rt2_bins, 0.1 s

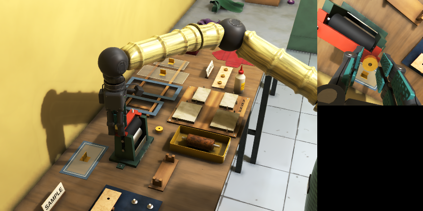R 799 56 142, 0 0 -100, -29 96 0, 36. Camera 311 946 931, 30 -76 -58, -93 -37 0

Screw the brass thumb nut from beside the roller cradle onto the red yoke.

0 128 128 128 128 128 128 173
